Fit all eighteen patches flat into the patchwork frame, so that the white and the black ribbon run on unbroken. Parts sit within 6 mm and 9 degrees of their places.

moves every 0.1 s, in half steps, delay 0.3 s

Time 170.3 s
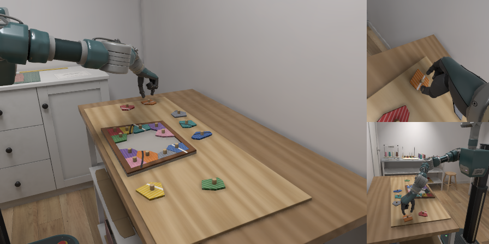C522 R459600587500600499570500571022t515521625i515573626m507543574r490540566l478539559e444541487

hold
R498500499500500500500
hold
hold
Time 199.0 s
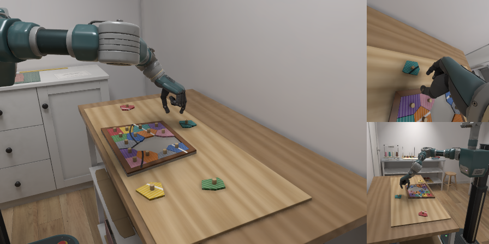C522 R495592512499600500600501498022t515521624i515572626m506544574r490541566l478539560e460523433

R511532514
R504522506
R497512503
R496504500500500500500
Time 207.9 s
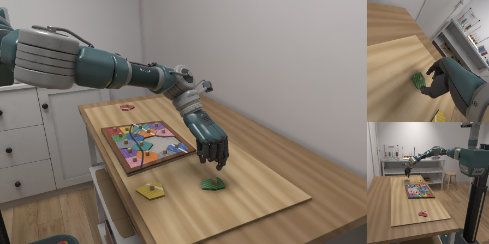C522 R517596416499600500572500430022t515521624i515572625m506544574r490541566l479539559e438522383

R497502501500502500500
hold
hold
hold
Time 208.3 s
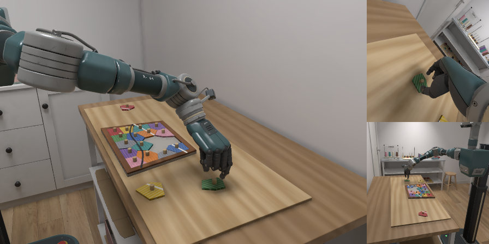C522 R518600415500600500572500430022t515521624i515572625m506544574r490541566l479539559e438523384

R497506501t500504500i500496500
R496514500501500498500
R496522498t500504500i500496500m500500501
R498522499t500504500i500496500
R497518501t500504500i500496500
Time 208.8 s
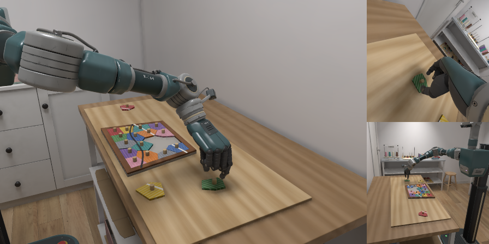C522 R518600415500600500571500430019t515523624i515570625m506544574r490541566l479539559e438524384

R497512501t500504500i500496500
Rt499504500i500496500
R497500501t499504500i500496500
Rt500504500i501496500
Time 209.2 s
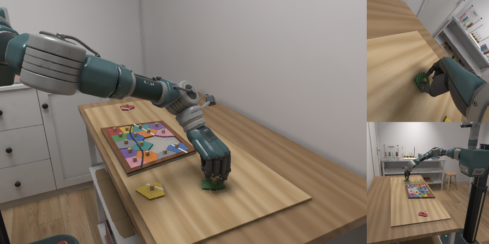C522 R518605415500600500571500430012t515528624i515566625m506544574r490541566l479539559e439525385

Rt500504500i500495500
Rt500504500i500496500
Rt500504500i500495500
Rt500501499i500498499
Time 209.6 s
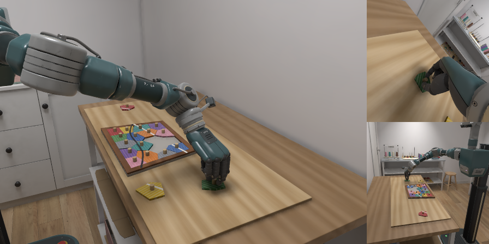C522 R518605415500600500571500430005t515533624i516561625m506544575r490541566l479539559e439525385

Rt501503499i501496499m500500498r500500499l500500499
R497492501t501505499i501495499m500500497r500500497l500500498
R497484501m500500497
R496470505500498500500t500505499m500500497r500500498l500501498
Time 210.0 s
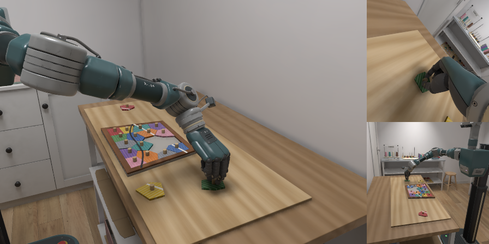C522 R518605415500600500571500430002t515534625i516558626m506544575r490541566l479539559e439525385

R491460509500496500500e492482490
R481450522500488500500
R470446537500480500500
R454454558500468500500
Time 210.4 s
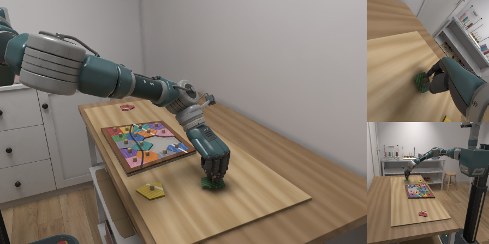C522 R518603415500600500571500430001t515535625i516558626m506544571r490540563l479539557e438524384

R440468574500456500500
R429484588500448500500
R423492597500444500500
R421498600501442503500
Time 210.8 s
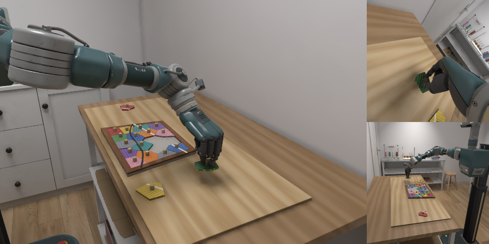C522 R513593422500600500580500440001t515535625i516558626m506544570r490541562l478540556e435521380

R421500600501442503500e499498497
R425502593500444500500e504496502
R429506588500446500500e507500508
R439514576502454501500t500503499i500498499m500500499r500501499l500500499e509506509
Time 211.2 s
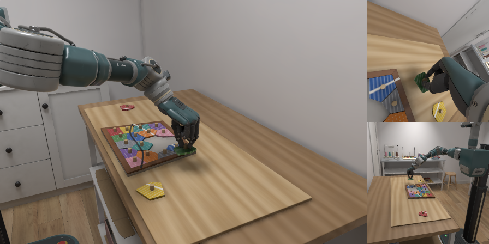C522 R497591443500600500598500479001t515535625i516558626m506544570r490541562l478540556e433521378

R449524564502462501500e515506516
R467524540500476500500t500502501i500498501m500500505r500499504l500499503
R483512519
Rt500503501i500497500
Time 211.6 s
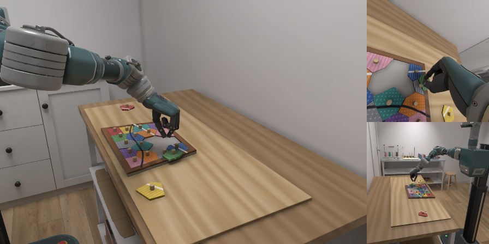C522 R484593459500600500599500513000t515539623i517553625m506544569r490541562l478540556e435522380

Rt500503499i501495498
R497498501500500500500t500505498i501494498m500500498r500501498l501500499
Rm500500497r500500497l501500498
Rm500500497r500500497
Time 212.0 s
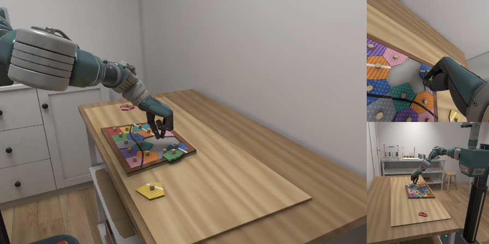C522 R481596463500600499598500521000t515540625i516553626m506544574r490540566l478539559e436522381

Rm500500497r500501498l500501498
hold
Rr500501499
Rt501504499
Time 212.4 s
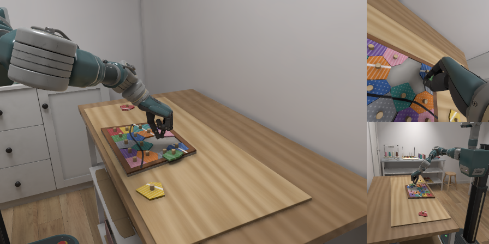C522 R481596463500600499598500521000t515541624i517552626m507544571r490540563l479539557e436522381

hold
Rt501503499i501497499
R497498501t500496500i500504501m500500501r500499501l500499501
Rt500486500i499515501m500500503r499500502l500500502
Rt500481500i498523501m500500504l500500502
R497496501i499516499r500500502l500500502
Ri499507499r500500502
R497492501
